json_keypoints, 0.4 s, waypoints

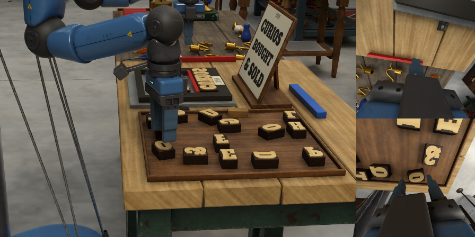R 291 -425 63, 0 1 -100, 14 -99 -1, 58. L 520 250 82, 0 0 -100, -99 13 0, 0. Base. Camera 39 -1546 536, 23 90 -36, 97 -24 2
{"right": {"points": [290.7, -425.8, 182.7, 285.5, -386.4, 63.0, 296.5, -463.2, 62.5]}, "left": {"points": [519.9, 250.4, 201.8, 510.0, 251.2, 81.8, 529.9, 248.7, 81.8]}, "base": [0.0, 0.0, 0.000]}

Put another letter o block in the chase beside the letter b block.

{"right": {"points": [290.3, -427.0, 176.8, 284.8, -388.9, 56.8, 295.7, -465.0, 56.8]}, "left": {"points": [520.1, 250.4, 201.7, 510.1, 251.5, 81.7, 530.0, 248.9, 81.7]}, "base": [-0.5, 0.7, 0.000]}
